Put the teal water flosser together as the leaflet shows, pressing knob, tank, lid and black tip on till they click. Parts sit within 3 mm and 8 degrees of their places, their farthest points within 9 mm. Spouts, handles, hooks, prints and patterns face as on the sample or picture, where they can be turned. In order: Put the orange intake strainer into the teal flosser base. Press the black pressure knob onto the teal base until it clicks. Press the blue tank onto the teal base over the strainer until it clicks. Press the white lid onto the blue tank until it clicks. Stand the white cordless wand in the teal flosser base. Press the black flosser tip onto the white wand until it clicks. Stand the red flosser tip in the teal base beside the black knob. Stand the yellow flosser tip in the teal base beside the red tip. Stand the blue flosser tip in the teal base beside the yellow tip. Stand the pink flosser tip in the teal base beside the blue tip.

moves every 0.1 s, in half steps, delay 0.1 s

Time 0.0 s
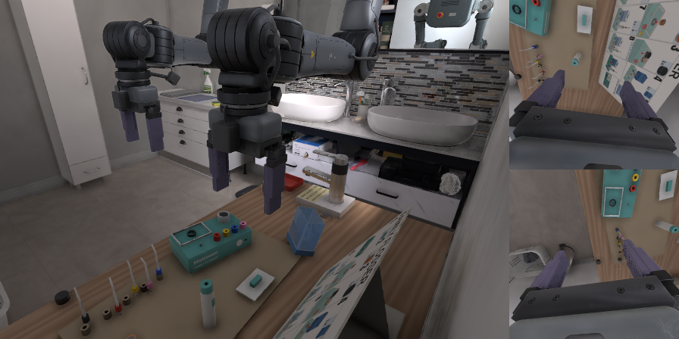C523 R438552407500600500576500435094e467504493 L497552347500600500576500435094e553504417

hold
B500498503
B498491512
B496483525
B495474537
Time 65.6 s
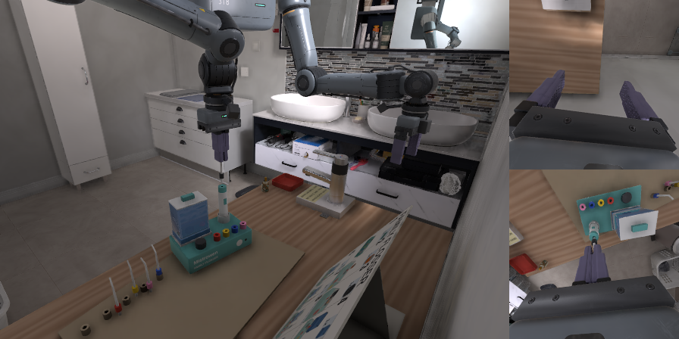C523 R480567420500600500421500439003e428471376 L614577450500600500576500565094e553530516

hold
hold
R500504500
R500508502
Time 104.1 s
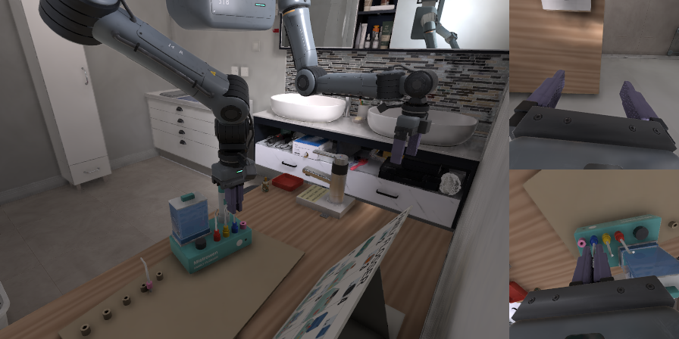C523 R489596407500600500421500439013e433484380 L614577450500600500576500565094e553529516

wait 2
R500498500500500500508
hold
R500500500
hold
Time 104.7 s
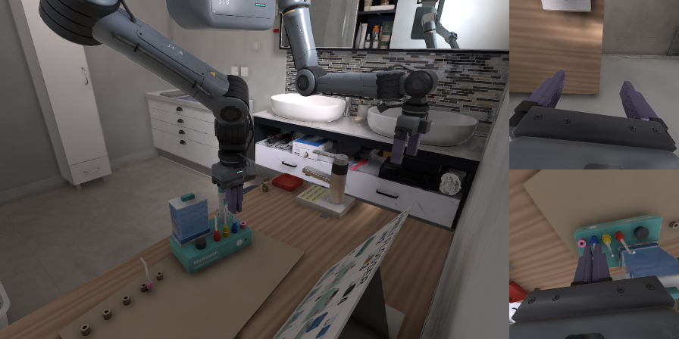C523 R489596407500600500421500439005e432484381 L614577450500600500576500565094e553529516

hold
hold
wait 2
R500490500
R500478500
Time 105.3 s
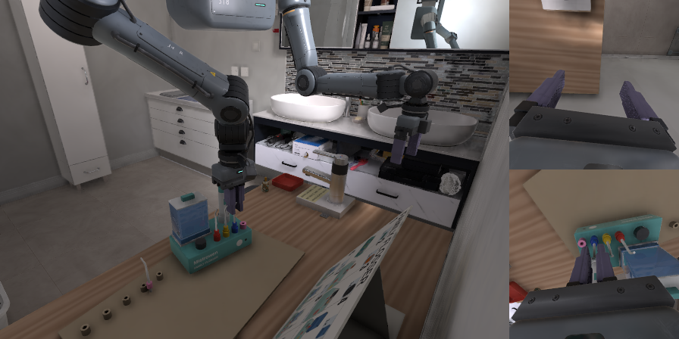C523 R489596407500600500421500439013e432484380 L614577450500600500576500565094e553529516

R500462500500504500500
R500452500500508500507
R500450498500516500500
R498454498500524500500
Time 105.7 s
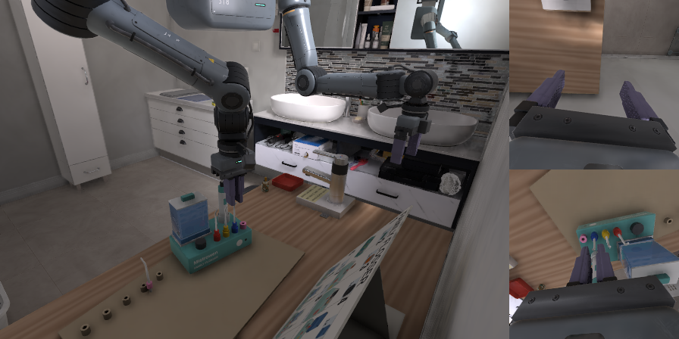C523 R489589407501600500419500441013e430481379 L614577450500600500576500565094e553529516

R496462498500530500500
R492474496500534502500
R486488490500536502500
R480496484500536500500
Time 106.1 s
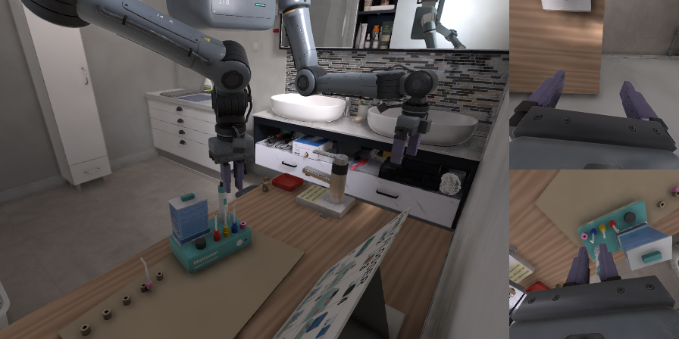C523 R487580406500600500407500464020e426478379 L614577450500600500576500565094e553529516

R474502480500536500500
R474506480500536500500
R474506478500538500500e472488501
R472506477500538500500
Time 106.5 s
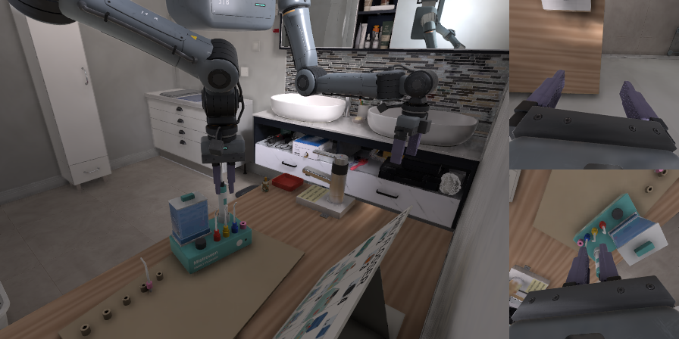C523 R483580402500600500401500488020e421477379 L614577450500600500576500565094e553529516

R472506477500536500500
R472508479500536500500
R474508480500536500500
R474506478500536500500
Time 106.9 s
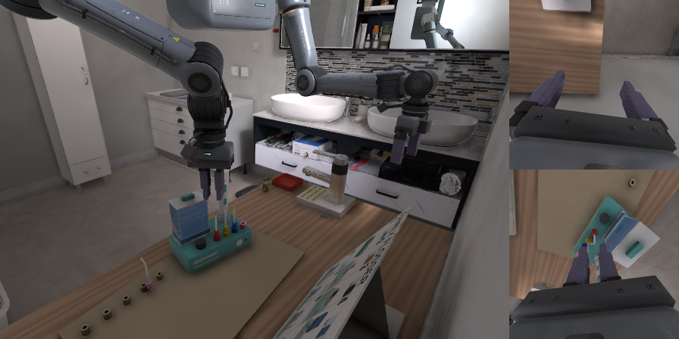C523 R476582397500600500401500517020e414475381 L614577450500600500576500565094e553529516

R472506477500536500500
R472506479500536500500
R472506479500536500500
R474506478500536500500
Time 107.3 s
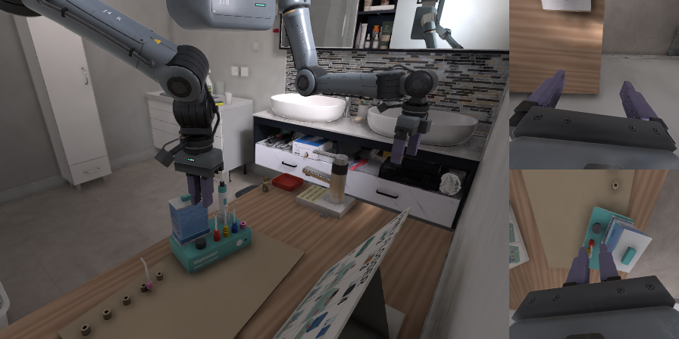C523 R470583392500600500412500547020e407473383 L614577450500600500576500565094e553529516

R472506477500536500500
R472506479500536500500
R472506477500536500500
R474506478500536500500
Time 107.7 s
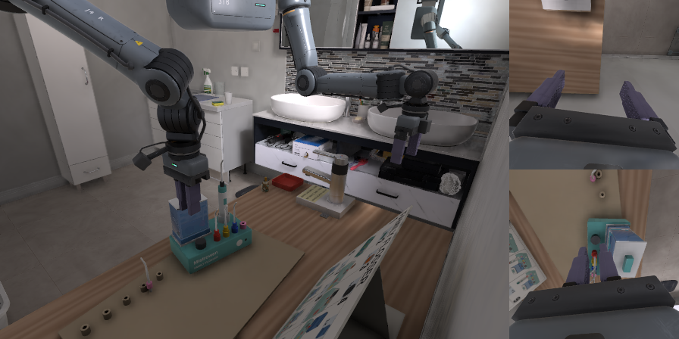C523 R464584388500600500426500567020e403472384 L614577450500600500576500565094e553529516

R474508480500536500500
R472508479500536500500
R472506477500536500500
R474506478500536500500
